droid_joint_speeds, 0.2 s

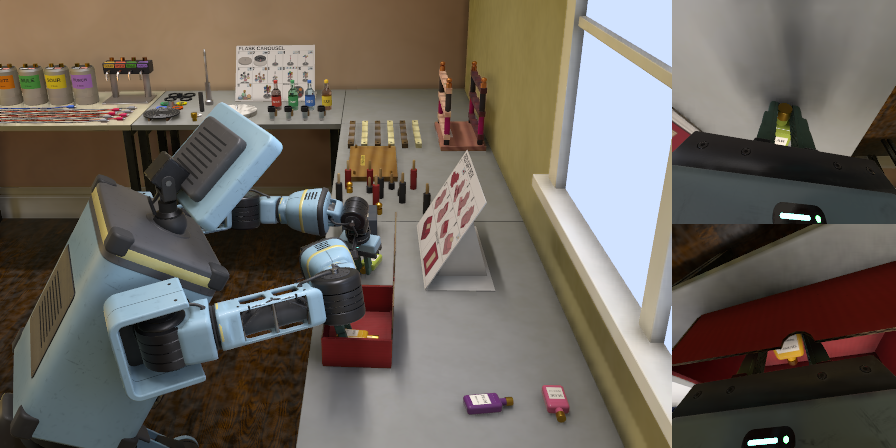R joints 128 9 -103 93 80 -89 115, 523 -26 28, 22 -22 -95, 51 86 -8, 45. L joints 113 27 -79 60 -117 87 -104, 703 276 16, 21 20 -96, -68 73 0, 18. Torso joints 313. Base. Camera -31 -1423 1010, 33 85 -42, 93 -37 -2

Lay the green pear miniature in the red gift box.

[0.01, 0.03, 0.01, 0.07, -0.03, 0.02, 0.04, 0.45, 0.16, 0.11, 0.05, 0.33, 0.08, 0.26, 0.10, 1.00, 0.000, 0.000, 0.000, 0.00]
